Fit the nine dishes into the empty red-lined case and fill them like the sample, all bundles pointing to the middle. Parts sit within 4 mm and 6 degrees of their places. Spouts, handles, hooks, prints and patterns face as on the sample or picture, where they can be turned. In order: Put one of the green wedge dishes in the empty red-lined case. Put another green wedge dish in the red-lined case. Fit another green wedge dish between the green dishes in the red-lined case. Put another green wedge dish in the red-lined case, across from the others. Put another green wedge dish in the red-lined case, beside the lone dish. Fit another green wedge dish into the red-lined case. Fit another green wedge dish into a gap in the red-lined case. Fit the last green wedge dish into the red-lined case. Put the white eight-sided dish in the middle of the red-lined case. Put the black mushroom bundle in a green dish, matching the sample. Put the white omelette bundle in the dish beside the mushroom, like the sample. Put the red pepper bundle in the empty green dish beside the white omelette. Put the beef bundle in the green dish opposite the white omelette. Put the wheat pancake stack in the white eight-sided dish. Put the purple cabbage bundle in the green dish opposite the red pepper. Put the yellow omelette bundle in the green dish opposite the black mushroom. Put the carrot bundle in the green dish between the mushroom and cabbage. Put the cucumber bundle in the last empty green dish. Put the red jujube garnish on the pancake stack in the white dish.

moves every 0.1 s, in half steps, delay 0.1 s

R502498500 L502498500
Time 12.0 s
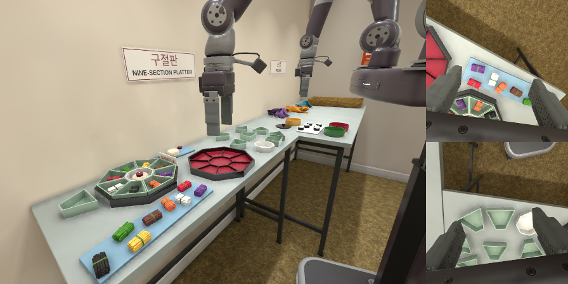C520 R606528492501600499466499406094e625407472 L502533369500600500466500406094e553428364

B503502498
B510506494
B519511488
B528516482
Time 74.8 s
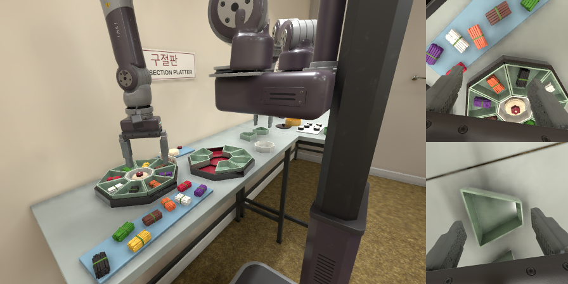C520 R574582555499600500574500433091e573470512 L450559378500600500400500491091e452432377

hold
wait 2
R497498496
hold
hold
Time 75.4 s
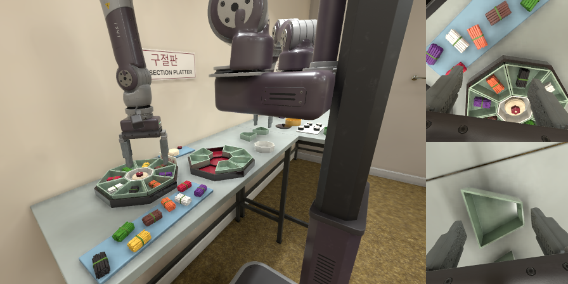C520 R574582555500600500574500432091e573470512 L450559378500600500400500491091e452432377

hold
R499508496
R499520496
R500524498
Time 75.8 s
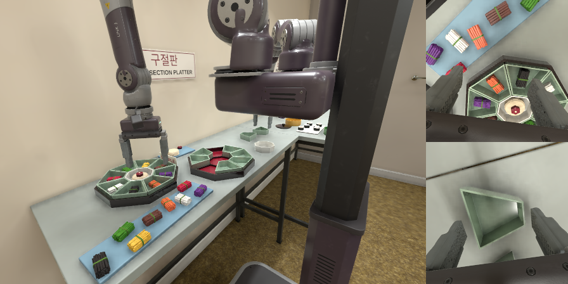C520 R573585555500600500574500432091e573472512 L450559378500600500400500491091e452432377

R502522498
R502512498
hold
hold
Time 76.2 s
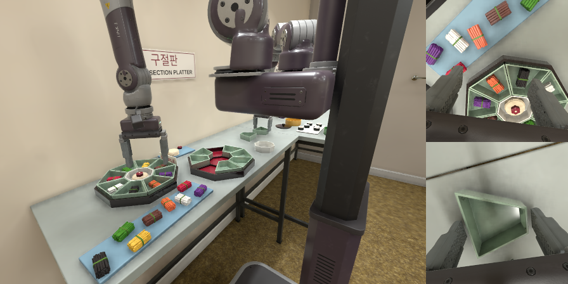C520 R574588555500600500574500432091e573475512 L450559378500600500400500491091e452432377

hold
R500498498500500498485
hold
hold
hold
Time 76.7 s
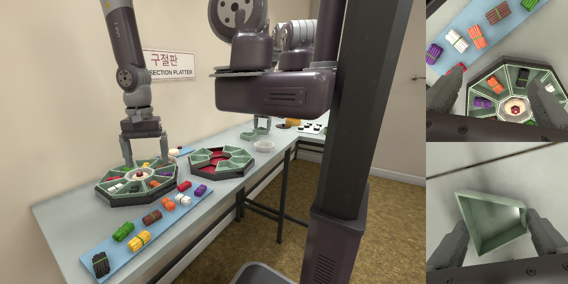C520 R573588555500600500574500432080e572475512 L450559378500600500400500491091e452432377

R502490498500500500494
R502474498
R499460496
R494454491500502500500
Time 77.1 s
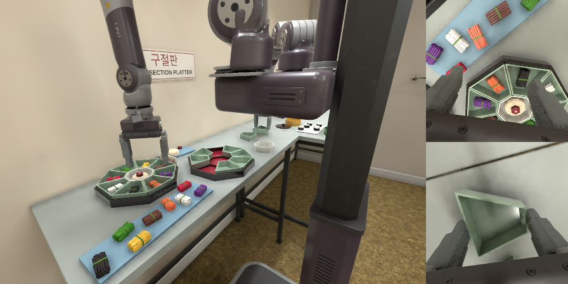C520 R573584554500600500574500432080e573471512 L450559378500600499400500491091e452432377

R483452477500504500500
R465454458500508500500
R447460439500512502500
R431468418500516502500
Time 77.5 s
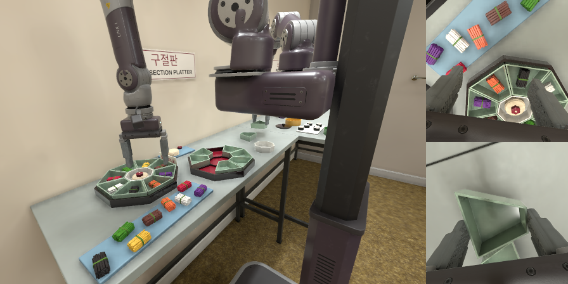C520 R566574546500600501569500428080e568457509 L450559378500600499400500491091e452432377

R421480407498518500500
R418490404498518500500
R418496404498518502500
R418498404498518502500
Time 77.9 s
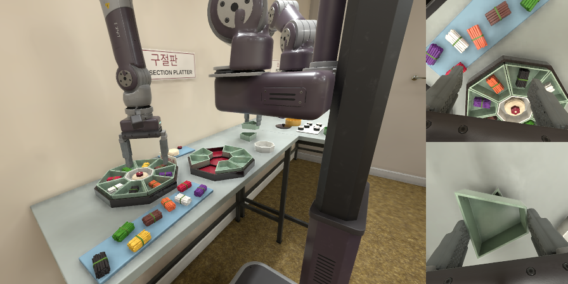C520 R549572526500600501559500419080e554449503 L449559378500600499400500491091e452432377

R418500404498518500500
R418500402498520502500
R418498404498520502500
R418498404498518500500
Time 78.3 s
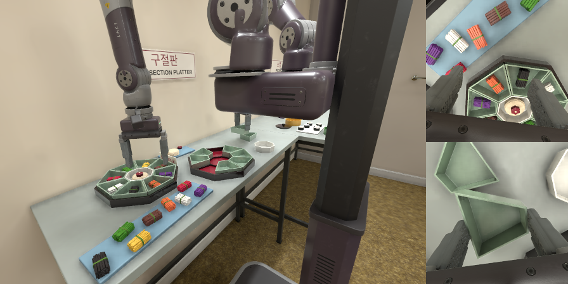C520 R531572506500600501546500411080e538446493 L449559378500600499400500491091e452432377

R418502404498518500500
R418506404500518500500
R420506405500518500500e429510420 Le498500500
R419508408500518500500e442514409 Le496500501
